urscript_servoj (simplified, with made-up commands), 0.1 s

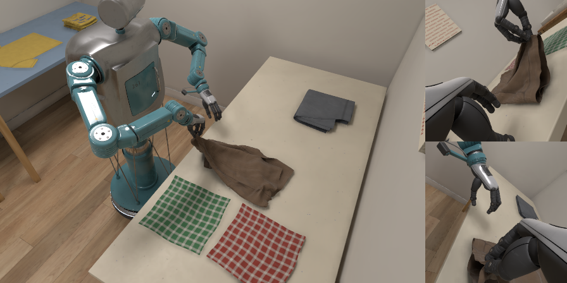R joints 78 37 -84 110 72 -53 3, 440 -39 923, 0 0 -100, 34 94 0, 0, tips 15 39 125, 22 50 126, 6 50 126. L joints 20 60 -56 132 -12 -43 65, 412 162 862, 38 -18 -91, -82 38 -42, 52, tips 15 -14 124, 21 -80 125, 4 -81 125. Torso joints 309. Base. Camera 985 -851 1852, -35 62 -71, 87 50 0
right: servoj([1.3637, 0.6456, -1.4665, 1.9275, 1.2576, -0.9298, 0.0574])
right: rq_move(255)
right: set_thumb([0.015, 0.039, 0.125])
right: set_index([0.022, 0.050, 0.126])
right: set_middle([0.006, 0.050, 0.126])
left: servoj([0.3494, 1.0415, -0.9797, 2.3068, -0.2170, -0.7461, 1.1427])
left: rq_move(117)
left: set_thumb([0.015, -0.014, 0.124])
left: set_index([0.021, -0.080, 0.125])
left: set_middle([0.004, -0.081, 0.125])
set_torso([0.309])
set_base([0.000, 0.000, 0.0000])

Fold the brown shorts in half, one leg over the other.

right: servoj([1.3584, 0.6493, -1.4682, 1.9073, 1.2823, -0.9190, 0.0077])
right: set_thumb([0.019, 0.071, 0.109])
right: set_index([0.018, 0.028, 0.114])
right: set_middle([0.005, 0.038, 0.120])
left: set_thumb([0.015, -0.013, 0.124])
left: set_index([0.021, -0.081, 0.125])
set_base([0.000, 0.000, 0.0001])
